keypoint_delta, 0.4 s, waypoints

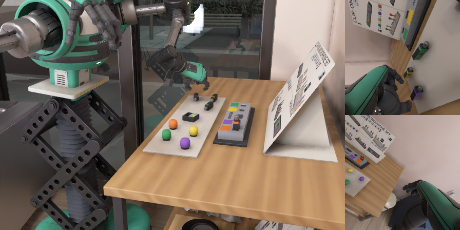R -176 114 795, 0 100 0, 96 0 -28, 96, tips 15 -12 123, 21 106 124, 4 106 125, -13 107 122, -28 104 102. L 94 390 1383, 10 74 66, -99 1 14, 29, tips 15 -16 124, 15 -77 125, 6 -44 74, -10 -40 66, -21 -39 60. Base. Camera 1312, 0 34 94, 100 1 0

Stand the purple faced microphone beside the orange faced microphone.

R501499500 L500504500503497503494498504t500498500i500501500m500500500r500500500l500500500 B500500500
